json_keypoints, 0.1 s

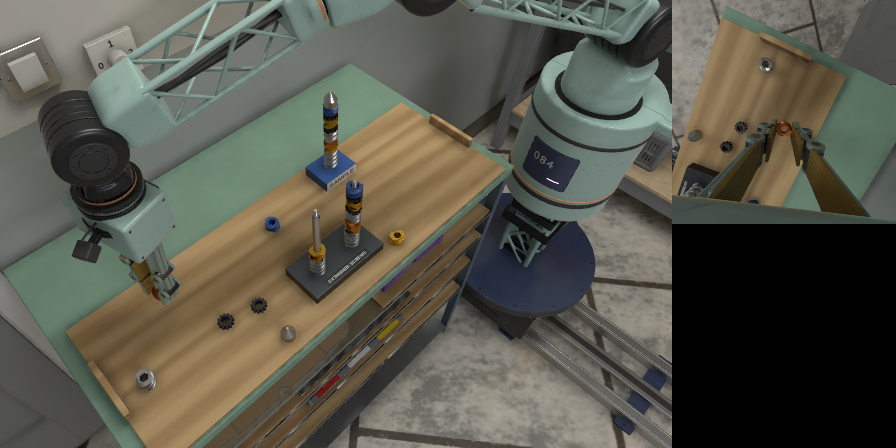R 1055 -254 97, 1 0 -100, 27 -96 1, 28. Camera 1145 269 858, -42 -43 -80, -72 69 0
{"arm": {"points": [1053.0, -253.1, 217.2, 1048.2, -230.5, 97.0, 1061.2, -276.9, 97.4]}}

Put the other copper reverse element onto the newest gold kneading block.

{"arm": {"points": [1019.9, -234.2, 251.2, 1015.0, -214.6, 131.2, 1024.3, -254.1, 131.2]}}
